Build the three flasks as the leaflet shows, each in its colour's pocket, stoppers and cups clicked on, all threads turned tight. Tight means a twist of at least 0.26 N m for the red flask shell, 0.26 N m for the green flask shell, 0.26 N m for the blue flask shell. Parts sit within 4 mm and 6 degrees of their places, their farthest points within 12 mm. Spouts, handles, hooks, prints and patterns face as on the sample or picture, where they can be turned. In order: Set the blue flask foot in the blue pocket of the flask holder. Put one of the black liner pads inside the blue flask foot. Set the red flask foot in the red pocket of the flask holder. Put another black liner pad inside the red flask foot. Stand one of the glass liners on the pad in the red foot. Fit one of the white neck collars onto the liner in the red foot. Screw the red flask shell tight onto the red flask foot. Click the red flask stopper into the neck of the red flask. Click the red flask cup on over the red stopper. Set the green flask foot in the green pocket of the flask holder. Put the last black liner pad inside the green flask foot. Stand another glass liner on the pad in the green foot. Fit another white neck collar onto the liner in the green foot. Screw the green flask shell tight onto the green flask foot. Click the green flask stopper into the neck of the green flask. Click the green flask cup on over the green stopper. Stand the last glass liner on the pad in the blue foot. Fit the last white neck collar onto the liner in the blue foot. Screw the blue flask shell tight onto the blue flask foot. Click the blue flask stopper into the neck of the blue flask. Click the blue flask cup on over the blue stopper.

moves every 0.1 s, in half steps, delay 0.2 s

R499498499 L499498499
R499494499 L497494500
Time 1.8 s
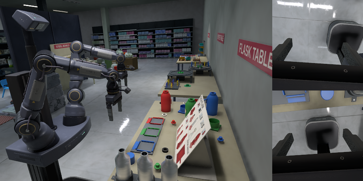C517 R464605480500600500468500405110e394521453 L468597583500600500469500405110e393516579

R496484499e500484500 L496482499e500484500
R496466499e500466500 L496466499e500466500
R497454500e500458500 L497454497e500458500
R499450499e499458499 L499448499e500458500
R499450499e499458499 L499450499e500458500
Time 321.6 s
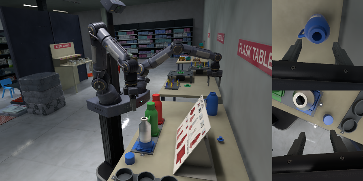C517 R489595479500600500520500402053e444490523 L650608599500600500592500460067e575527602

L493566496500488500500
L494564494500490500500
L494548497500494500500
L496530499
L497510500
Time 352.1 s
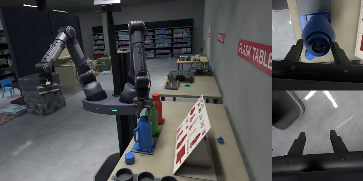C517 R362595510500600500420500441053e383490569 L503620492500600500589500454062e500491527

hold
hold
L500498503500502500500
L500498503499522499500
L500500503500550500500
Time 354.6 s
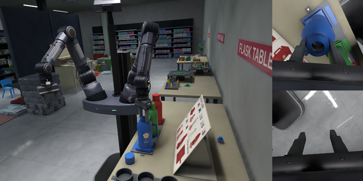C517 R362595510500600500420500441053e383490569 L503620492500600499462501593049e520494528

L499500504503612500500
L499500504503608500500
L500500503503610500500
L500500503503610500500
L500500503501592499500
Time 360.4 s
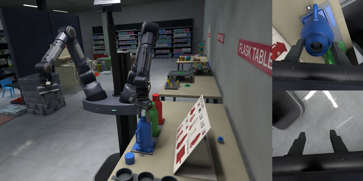C517 R362595510500600500420500441053e383490569 L503620493500600500435500576062e519494528

L500498500
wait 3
L500498503500500500490
L500498503500502500500
L500498503500508500500
L500498503500512500500
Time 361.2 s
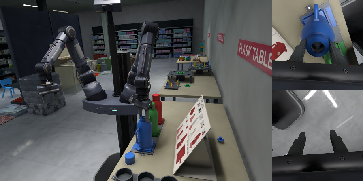C517 R362595510500600500420500441053e383490569 L503621492500600500435500576049e519494527

L500498503500514500500
L500498503500514500500
L499498501500514500500
L499498501500516500500
L500498503500518500500
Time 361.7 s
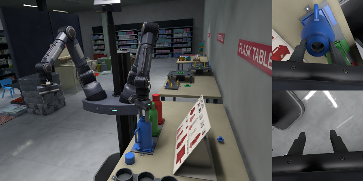C517 R362595510500600500420500441053e383490569 L503621492500600500444500583048e519494527

L500498503500518500500
L500498503500520500500
L500498503500522500500
L500498503500526500500
L499498501500528500500
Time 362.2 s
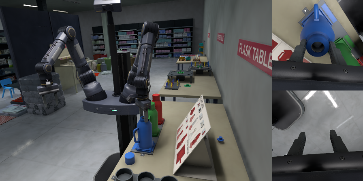C517 R362595510500600500420500441053e383490569 L503621492500600500460500592048e520494527

L499498501499528501500
L500498503499526501500
L499498501499528501500
L499498501500528500500
L499498501499528501500
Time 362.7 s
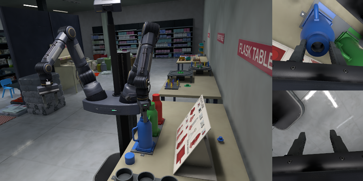C517 R362595510500600500420500441053e383490569 L503621493500600500484500599048e521494527

L500498503499526501500
L499498501499528501500
L499498501499528501500
L499498501499528501500
L499498501499530501500
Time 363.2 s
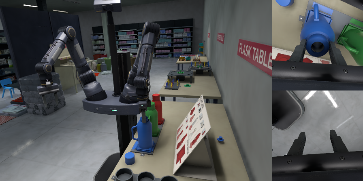C517 R362595510500600500420500441053e383490569 L503621492501600500510500599048e521495527

L499498501499530501500
L499498501499530501500
L499498501499530501500
L499498501499530501500
L499498501500530503500
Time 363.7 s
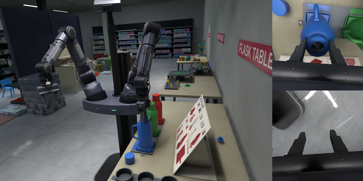C517 R362595510500600500420500441053e383490569 L503621493501600500535499594048e522495527

L499498501500530503500
L499500501500534500500
L499500501500538500500
L499500501500544500500
L499500501500540500500
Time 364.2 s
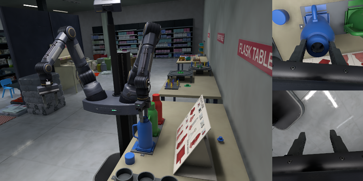C517 R362595510500600500420500441053e383490569 L503621492500600500553500585049e523495528

L499500501500532500500
L499500501500524500500
L499500501500522500500
L500500503500520500500
L501500501500520500500
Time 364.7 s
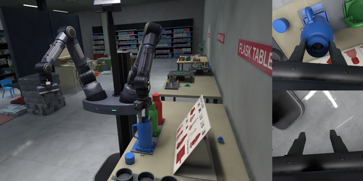C517 R362595510500600500420500441053e383490569 L503621493500600500569500573049e523495527

L499500501500522500500
L499500501500528500500
L499500501499534501500
L499500501499536501500
L500500500497540500500
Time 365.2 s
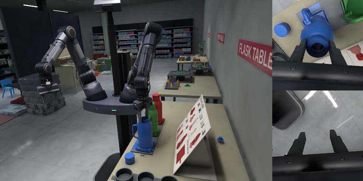C517 R362595510500600500420500441053e383490569 L503621493500600500578500562049e523495528

L500500500497542500500
L500498503500490500500
hold
hold
hold
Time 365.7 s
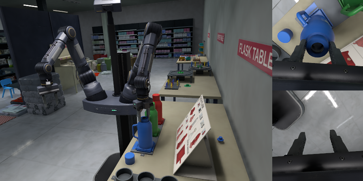C517 R362595510500600500420500441053e383490569 L503621492500600500583500555049e523495528

hold
L499498504501496501500
hold
L497498506501502501500
L497498506501506501500
L497498503501510501500
L499498501501512501500
L497498503501512501500
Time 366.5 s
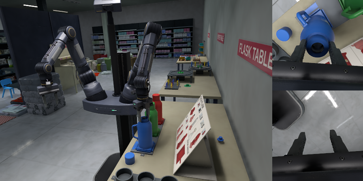C517 R362595510500600500420500441053e383490569 L503621493500600500585500553049e524495528

L497498503501514501500
L497498503501516501500
L497498503501516501500
hold
hold
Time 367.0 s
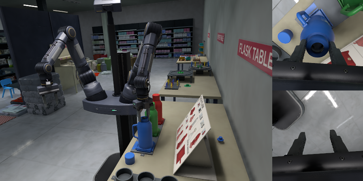C517 R362595510500600500420500441053e383490569 L503621493500600500588500548049e524495528

L497498503500512500511
hold
hold
hold
hold
hold
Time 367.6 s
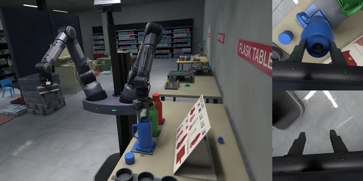C517 R362595510500600500420500441053e383490569 L502621493500600500590500544060e524495528

hold
L501500501
hold
hold
hold
L503498503499500501483
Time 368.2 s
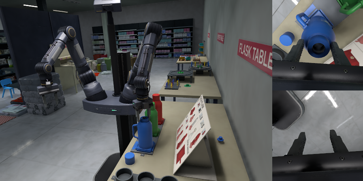C517 R362595510500600500420500441053e383490569 L502621493500600501591500542060e524496528

L506498503
L504498501500500500500
hold
hold
hold
hold
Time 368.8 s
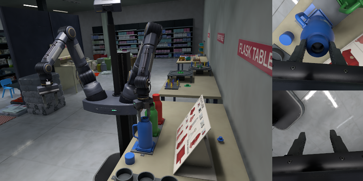C517 R362595510500600500420500441053e383490569 L503621493500600500591500542049e524495528

L501498501500466500500
L501498501500428500490
L500498503500404500500
L500498503500392500500
L503498503500390500500
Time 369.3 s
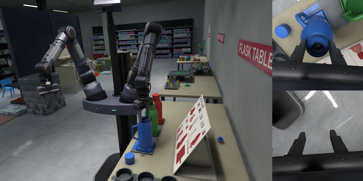C517 R362595510500600500420500441053e383490569 L503620493499600500565500576049e523495528

L503498503500390500500
L501498504501388499500
L501500504501390499500
L501500504501392499500
L503500503501390499500
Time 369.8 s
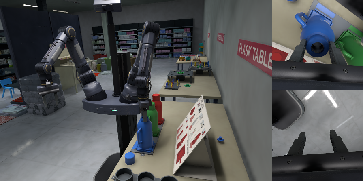C517 R362595510500600500420500441053e383490569 L503620493499600499467501595049e521494529

L503500503503392500500
L501500504504388499500
L500500506503390497500
L502498507501388499500
L503500506501390499500
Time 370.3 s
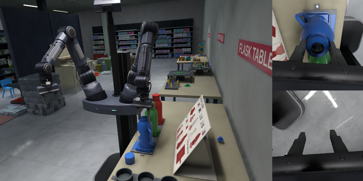C517 R362595510500600500420500441053e383490569 L503620492500600499402500520049e518493529

L501500504503390500500
L500500506504390499500
L500500506504388499500
L500498506503390500500
L500498506503392500500
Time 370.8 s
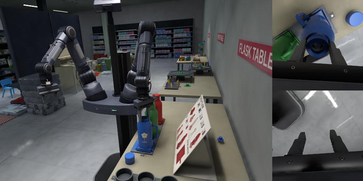C517 R362595510500600500420500441053e383490569 L503620492500600499434499425049e514492528

L499498507503392500500
L497498506503392500500
L499498504503392500500
L499498504503392500500
L499498504503404500500
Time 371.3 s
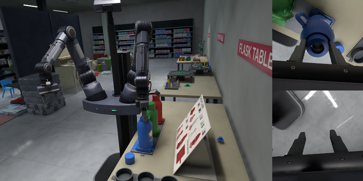C517 R362595510500600500420500441053e383490569 L504620493500600499530499405049e508491528

L499498504503418500500
L499498504503452500500
hold
hold
L500498503503500500513
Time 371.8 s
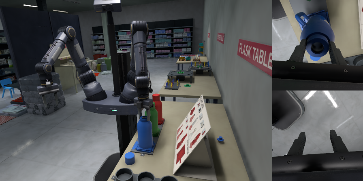C517 R362595510500600500420500441053e383490569 L503620493500600500578500438049e503491527

hold
hold
hold
L500498503500500500500
L500500503
hold
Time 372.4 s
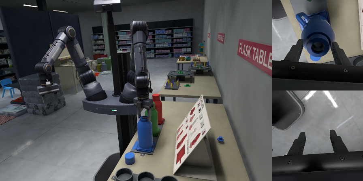C517 R362595510500600500420500441053e383490569 L503620493500600501578500438062e503491527

hold
hold
L500498500500538500500
L501498501500578500500
L501498501500600500500
L500500503501608501500
